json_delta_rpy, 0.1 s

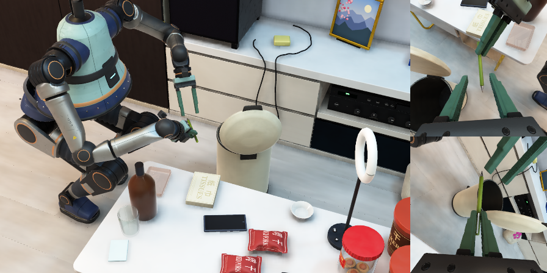R 452 26 527, 10 73 -67, 59 50 63, 9. L 405 103 566, 38 -45 -81, -76 -65 0, 45. Camera 1120 -1350 1857, -31 69 -66, 92 40 -1

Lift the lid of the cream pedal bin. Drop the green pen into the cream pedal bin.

{"right": {"position": {"x": 0.1, "y": 1.0, "z": 0.2}, "grip": 0.00}}
